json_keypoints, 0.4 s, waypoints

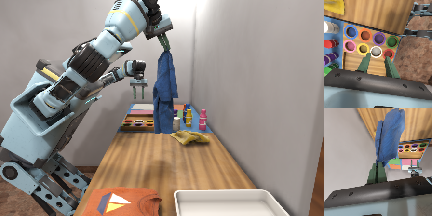R 564 -176 507, 41 51 -76, -91 17 -38, 3. L 405 296 207, 1 -14 -99, -100 -2 0, 40. Base. Camera 529 -1118 455, 2 98 -22, 100 -2 2
{"right": {"points": [514.8, -236.8, 597.7, 575.0, -177.9, 511.4, 553.9, -173.9, 502.6]}, "left": {"points": [404.1, 312.0, 325.8, 374.7, 295.1, 206.8, 435.0, 296.2, 207.1]}, "base": [0.0, 0.0, 0.000]}

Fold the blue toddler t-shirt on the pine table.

{"right": {"points": [538.2, -234.2, 595.8, 596.5, -183.3, 503.7, 578.9, -184.0, 494.2]}, "left": {"points": [404.3, 312.2, 325.7, 374.9, 295.3, 206.7, 435.2, 296.3, 206.9]}, "base": [0.0, -0.2, 0.000]}
